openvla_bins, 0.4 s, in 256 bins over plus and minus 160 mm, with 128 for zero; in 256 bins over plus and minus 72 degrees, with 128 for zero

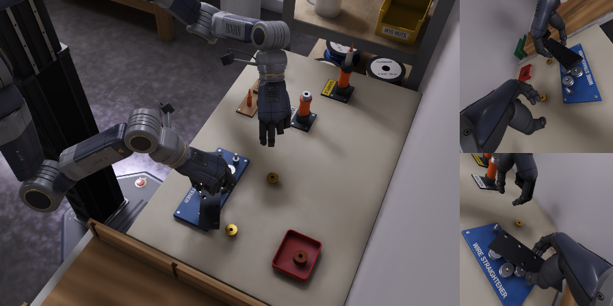R -42 77 1066, 6 64 76, 100 -1 -8, 40, tips 15 18 125, 24 73 125, 7 74 125, -10 43 56, -22 42 51. L 92 -48 1148, 7 64 77, 1 -77 64, 34, tips 15 -22 125, 24 -71 125, 7 -72 125, -10 -40 66, -22 -39 59. Base. Camera 1833, -2 -61 -80

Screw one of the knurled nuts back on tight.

130 108 149 127 145 149 67 128 128 128 128 128 128 128 128 128 128 128 128 128 128 128 148 124 140 131 116 121 91 128 128 128 128 128 128 128 128 128 128 128 128 128 128 128 128 128 128
